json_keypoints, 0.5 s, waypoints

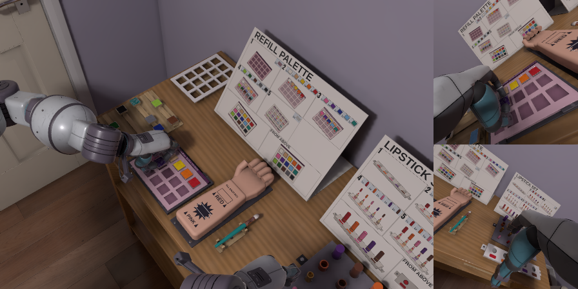R 626 -299 181, 0 0 -100, 100 0 0, 119, tips 21 -14 152, 30 130 154, 6 130 155. L 662 196 19, 12 9 -99, -99 -8 -13, 11, tips 24 -35 133, 26 -78 136, 9 -55 81. Camera 402 -493 1083, 33 49 -81, 83 -55 0
{"right": {"points": [626.1, -298.5, 301.3, 556.6, -298.6, 181.3, 695.6, -298.6, 181.3], "thumb": [21.3, -13.5, 151.9], "index": [30.0, 129.5, 153.6], "middle": [5.7, 130.2, 154.5]}, "left": {"points": [648.1, 185.3, 137.5, 647.3, 194.8, 16.8, 677.7, 197.1, 20.7], "thumb": [24.3, -35.4, 133.3], "index": [26.1, -77.8, 135.8], "middle": [9.0, -55.3, 81.1]}}

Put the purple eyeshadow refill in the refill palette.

{"right": {"points": [626.0, -298.5, 301.5, 556.5, -298.5, 181.5, 695.5, -298.6, 181.5]}, "left": {"points": [643.6, 181.2, 133.4, 649.3, 190.3, 13.4, 669.0, 191.8, 16.2], "thumb": [24.1, -38.0, 132.8], "index": [26.6, -73.8, 134.2], "middle": [9.0, -54.4, 81.7]}}
